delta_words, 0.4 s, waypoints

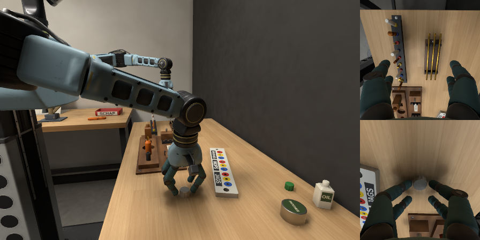R 6 287 422, -4 98 17, -98 0 -22, 31, tips 19 -23 131, 19 25 131, -19 25 131, -19 -25 131. L -84 157 1051, 0 100 0, 99 0 17, 112, tips 19 66 131, 19 -66 131, -19 -66 131, -19 66 131. Base. Camera 309, 0 25 97, 100 1 0

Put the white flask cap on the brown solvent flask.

R down 2 tipaway 0 close 13t500508500i500496500m500492500r500508500 L right 0
